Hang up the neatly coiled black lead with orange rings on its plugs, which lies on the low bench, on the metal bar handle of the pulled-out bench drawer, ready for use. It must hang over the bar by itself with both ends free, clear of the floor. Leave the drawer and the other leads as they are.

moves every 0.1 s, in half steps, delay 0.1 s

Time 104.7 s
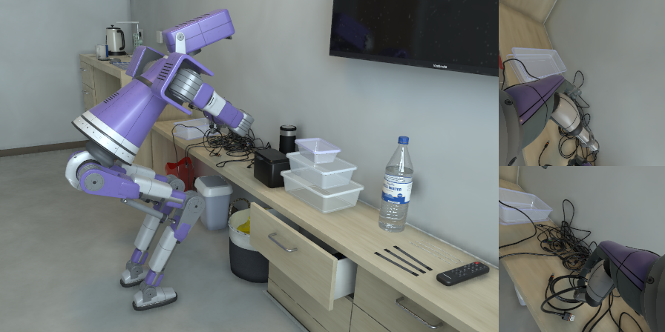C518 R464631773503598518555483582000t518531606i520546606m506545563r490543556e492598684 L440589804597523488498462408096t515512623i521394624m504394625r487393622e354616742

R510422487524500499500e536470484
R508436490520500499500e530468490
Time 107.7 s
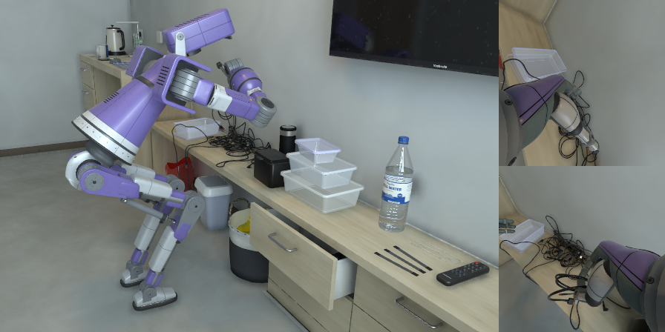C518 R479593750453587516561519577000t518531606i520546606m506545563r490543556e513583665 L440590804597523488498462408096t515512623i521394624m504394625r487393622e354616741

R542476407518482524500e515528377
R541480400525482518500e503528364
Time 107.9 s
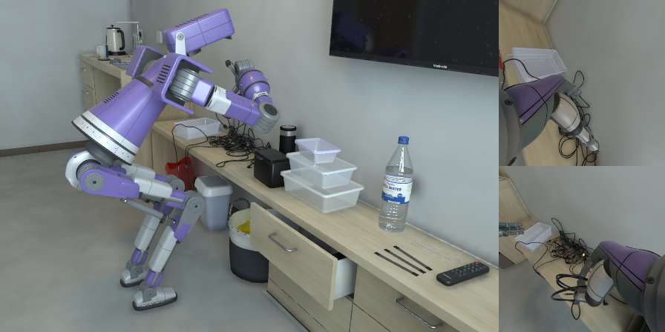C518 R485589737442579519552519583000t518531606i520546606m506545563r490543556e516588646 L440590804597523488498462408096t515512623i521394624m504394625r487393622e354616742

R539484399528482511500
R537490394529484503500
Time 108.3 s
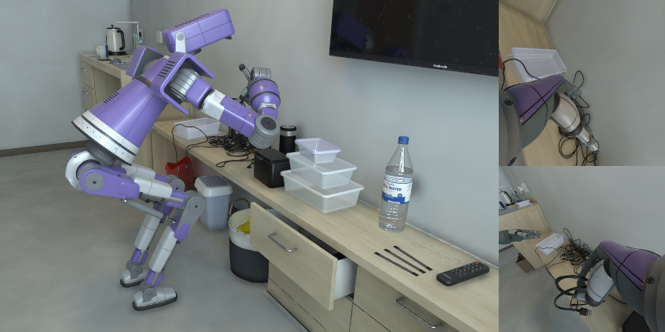C518 R492586718437573527543504590000t518531606i520546606m506545563r490543556e514592624 L440590804597523488498462408096t515512623i521394624m504394625r487393622e354616742

R532514395530492484500
R529522402523498479500
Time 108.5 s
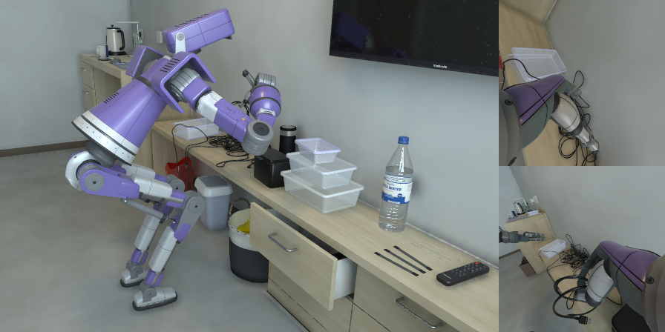C518 R496587704441572536540487591000t518531606i520546606m506545563r490543556e504592599 L440589804597523488498462408096t515512623i521394624m504394625r487393622e354616742

R526530409519502477500e424452376
R523532423512502479500e435428391
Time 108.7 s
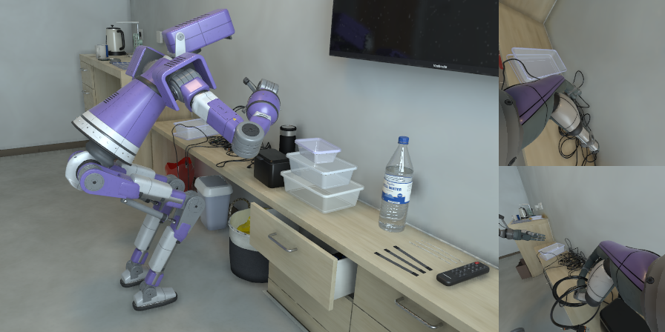C518 R499589696446573541539479590000t518531606i520546606m506545563r490543556e500591593 L440590804597523488498462408096t515512623i521394624m504394625r487393622e354616742

R519528441506504483500e450420423
R515528450503504486500e453450445
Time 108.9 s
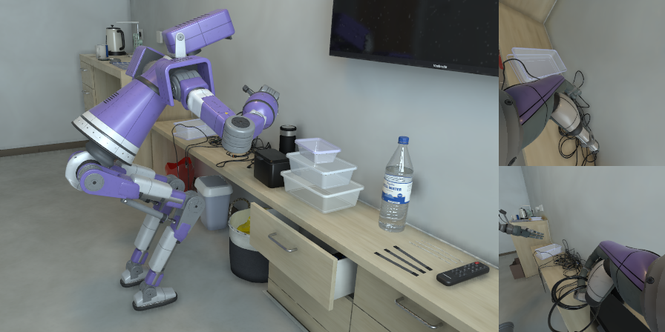C518 R502592689452576545539472588000t518531606i520546606m506545563r490543556e492583580 L440589804597523488498462408096t515512623i521394624m504394625r487393622e354616742

R514528452501504485500
R517536440500508483500
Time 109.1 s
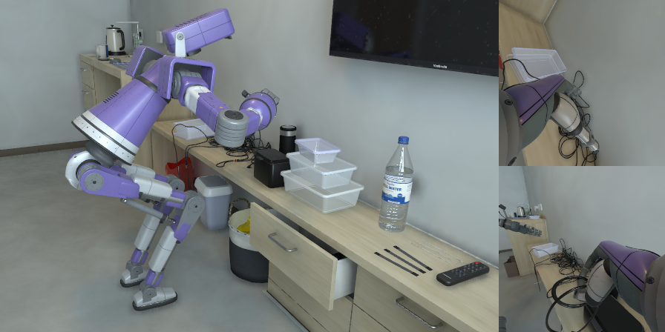C518 R503595684457577547538469587000t518531606i520546606m506545563r490543556e487577574 L440590804597523488498462408096t515512623i521394624m504394625r487393622e354616741

R518546419496512481500
R515550407492516482500
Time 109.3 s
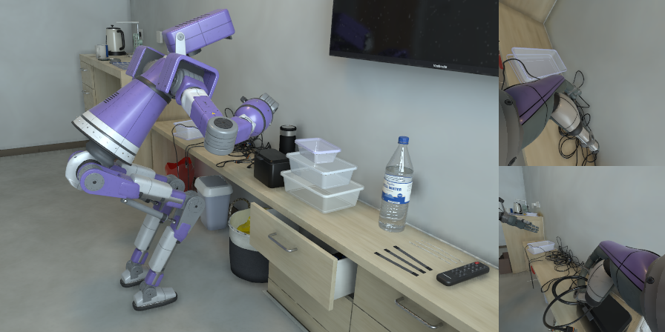C518 R506600676465580548539466585000t518531606i520546606m506545563r490543556e479582571 L440590804597523488498462408096t515512623i521394624m504394625r487393622e354616742

R512552404488516482500
R507552400483516483500
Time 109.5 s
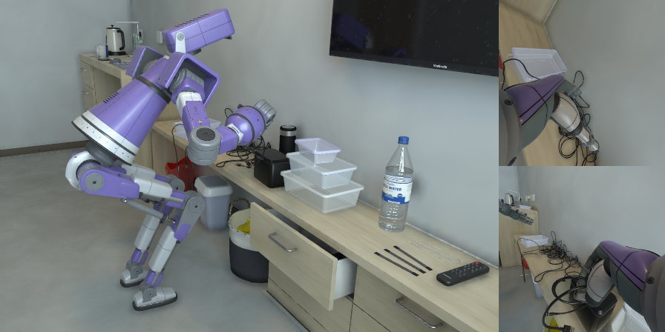C518 R507605666473583548542465584000t518531606i520546606m506545563r490543556e467590570 L440589804597523488498462408096t515512623i521394624m504394625r487393622e354616742

R503550398481518484500
R496544400480518486500
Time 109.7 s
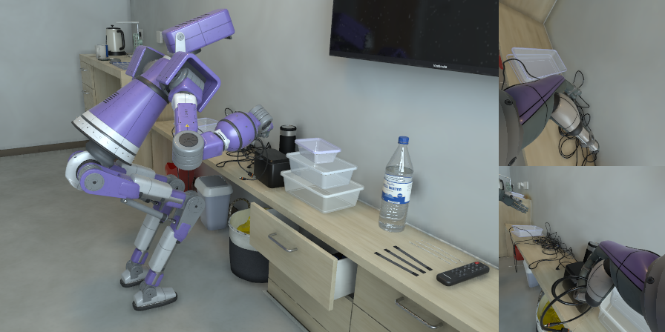C518 R509612652484589543546468583000t518531606i520546606m506545563r490543556e449595569 L440589804597523488498462408096t515512623i521394624m504394625r487393622e354616742

R491542400479516488500
R488538399476516489500
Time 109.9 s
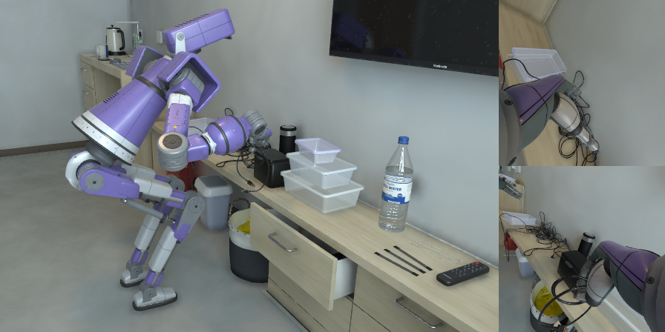C518 R508615644490591539549470582000t518531606i520546606m506545563r490543556e443595569 L440589804597523488498462408096t515512623i521394624m504394625r487393622e354616742

R485536395475518488500
R483532395475520488500
